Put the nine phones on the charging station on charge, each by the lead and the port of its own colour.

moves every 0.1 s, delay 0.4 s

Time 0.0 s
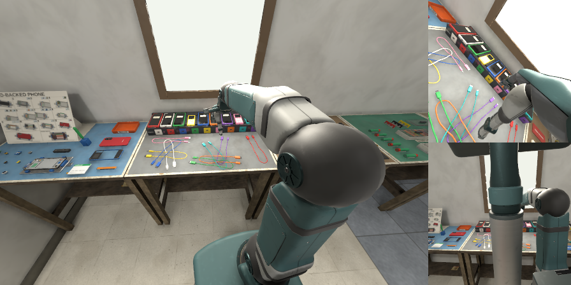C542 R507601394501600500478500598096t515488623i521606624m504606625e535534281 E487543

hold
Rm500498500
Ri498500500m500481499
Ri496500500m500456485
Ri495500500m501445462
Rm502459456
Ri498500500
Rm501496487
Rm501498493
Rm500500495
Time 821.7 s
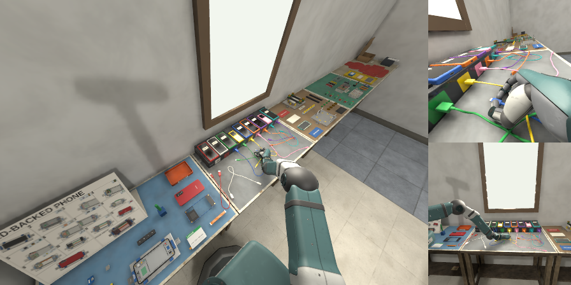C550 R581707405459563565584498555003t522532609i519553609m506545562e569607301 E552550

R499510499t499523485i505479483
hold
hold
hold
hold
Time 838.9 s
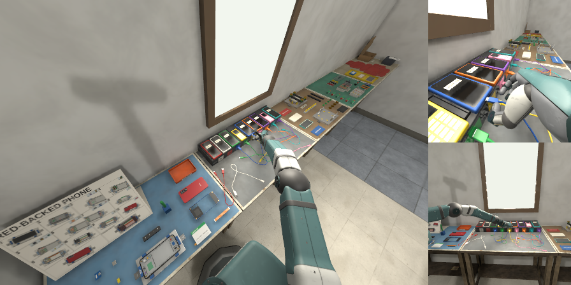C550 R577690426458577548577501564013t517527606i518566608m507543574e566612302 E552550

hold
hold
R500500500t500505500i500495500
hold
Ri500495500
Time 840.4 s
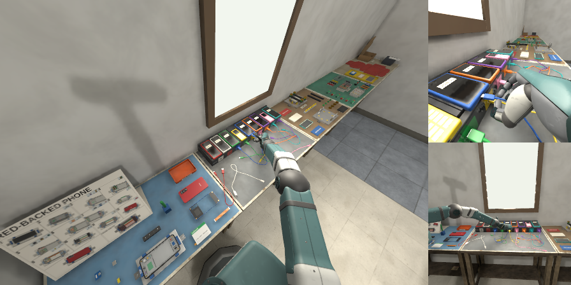C550 R579694425459574553578498563000t517536606i519557608m507543574e566614302 E552550

Rt500500501i500500501m500500501
Rt500501501i500502501
hold
hold
R499499500
R498498500
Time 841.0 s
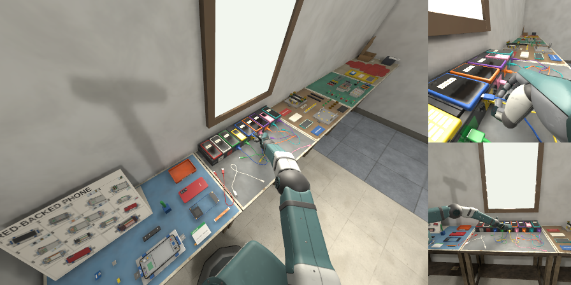C550 R579694425459574553578499563000t517537605i519555607m507543573e566614302 E552550

R498497499
R498497499
R498497499
R497498499
R497498499500499499500
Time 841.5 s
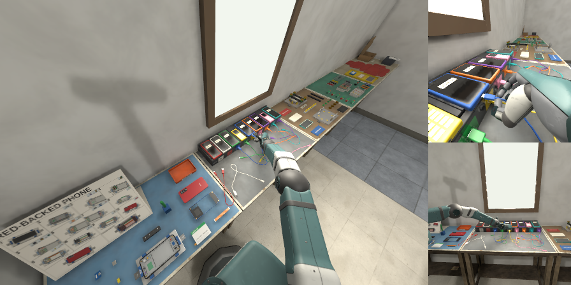C550 R578693425459574553578499563000t517537606i519557608m507543574e566613302 E552550

R497498499t502500501
hold
hold
hold
hold
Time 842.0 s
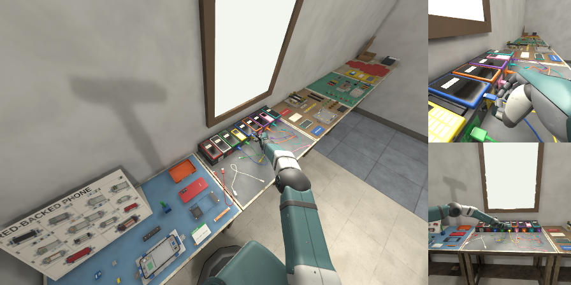C550 R577692425459575552577498564000t517538606i519557608m507543574e566611302 E552550

hold
hold
hold
hold
Rt502500501
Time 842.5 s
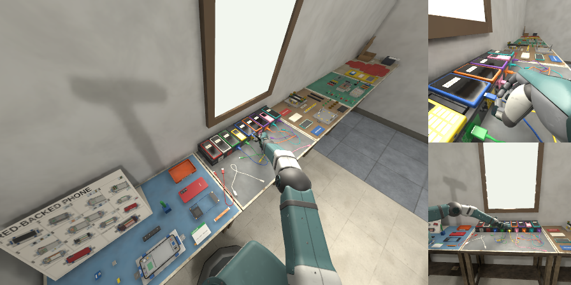C550 R577692424459575552577498564000t517538606i519557608m507543574e566611302 E552550

hold
hold
Rt502500500
hold
hold
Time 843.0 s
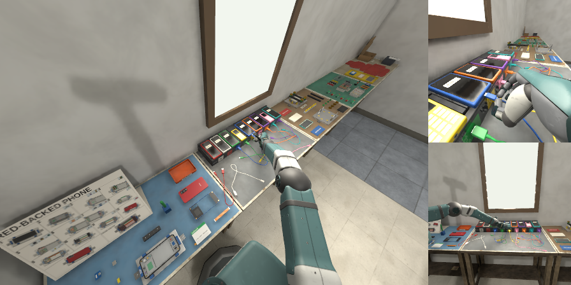C550 R577692424459575552577498564000t517538607i519557608m507543574e566611302 E552550

hold
R499499501
R498499503i500499499
R497499504
R496500505500500500500t502499501
R496500505
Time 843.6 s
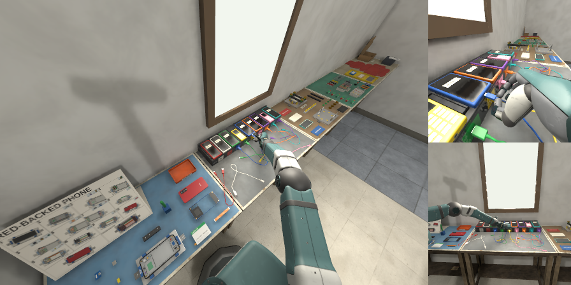C550 R577692424459575552577498564000t518538606i519557608m507543574e566610302 E552550

R496500505500500500500
R496500505t502502500i500497499
R496500506500500500500t503506497i501493496m500500497
R496500506t504511495i502489494
R495500505t505511495i503488492m500500497
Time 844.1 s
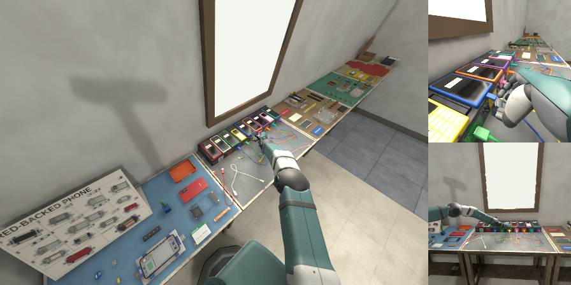C550 R576692426458574552577498564000t516537605i519557608m507543574e565612302 E552550

Ri502489493m500500497
Rt504507499i502490494m500500497
Rt504506500m500500497
R495500503500499499500i498490494m500500497
R495500503t504505500i495491495m500500497
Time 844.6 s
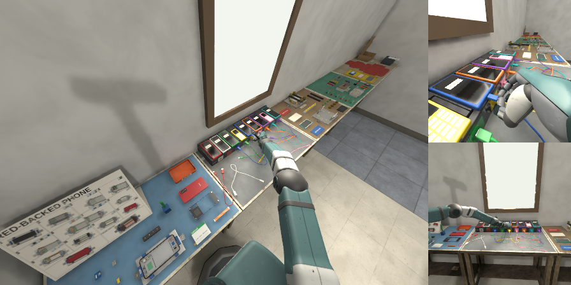C550 R575692427458574552577499564000t515542601i519555607m507544571e564614303 E552550

Rt505504500i496492495m500500497
R497500502t505502501m500500497
R501500500t505501502i501493497m500501498
R501500499t505500502i500494497
Ri500495497m500501499
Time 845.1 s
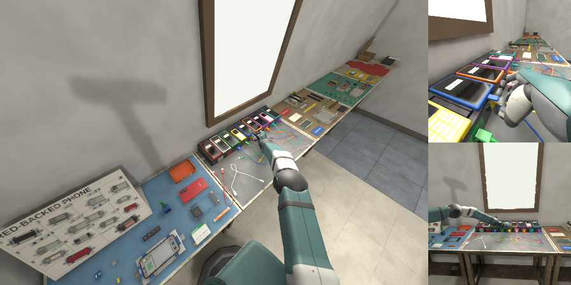C550 R575692427458574553577499564000t513543601i519556608m507544566e564614302 E552550

Rt504500502i501496498
Rt503496504i499501500m500499508
R500500500500500500500t503496504i499501500
Rt504496504
Rt505497504
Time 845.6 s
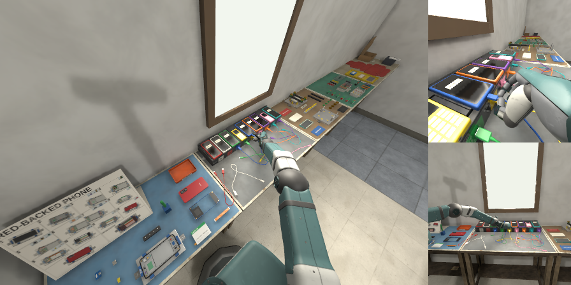C550 R576692426458574553577498564000t515541603i519556608m507545563e565613302 E552550

Rm499500502
Rm499500502
Rm500500502
R497500502t505496502i500501500m500500502
Rt505487502i499509500
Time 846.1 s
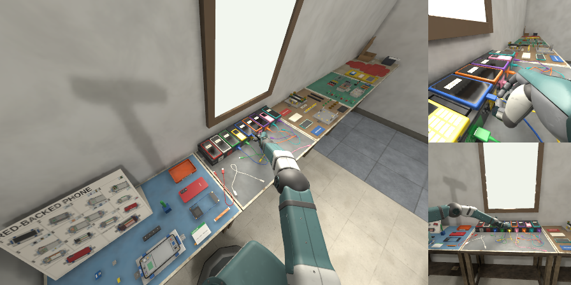C550 R576692426458574553577498564000t516537606i518557608m507544571e565612302 E552550

Rt505485502
Rt505485503
Rt501495500
R505498496t497503499
R510493491499501500500t496506498m500500501
R513487486499502499500
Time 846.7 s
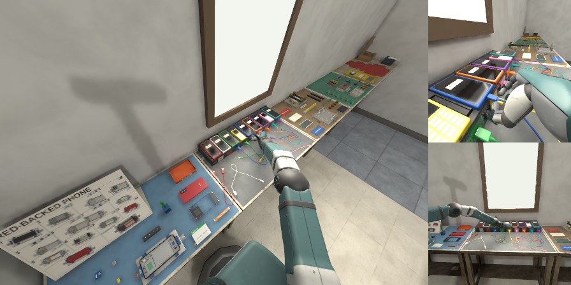C550 R575692426458574552577498564017t521523608i518566608m506543574e565612302 E552550

R515482482t499502499
R514483481496500497500
R511489483491496493500
R508495487488492490500
R506498490488490490500
